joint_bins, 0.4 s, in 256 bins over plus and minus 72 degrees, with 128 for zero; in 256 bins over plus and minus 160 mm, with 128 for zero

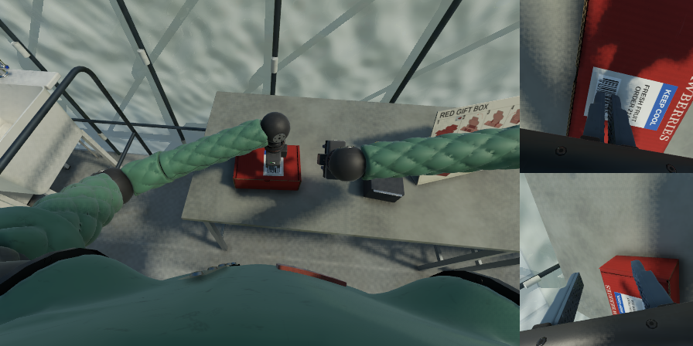R joints 74 55 -114 136 15 -76 10, 568 -193 194, 62 1 -79, -79 -1 -62, 60. L joints 37 26 -66 113 45 -102 -18, 576 -18 115, 0 0 -100, 100 1 0, 6. Torso joints 909. Base. Head 3 60. Camera 130 0 831, 50 3 -87, 6 -100 0

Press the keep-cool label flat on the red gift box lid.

128 128 128 128 128 128 128 140 135 142 131 137 141 128 127 139 128 128 128 128 128 128
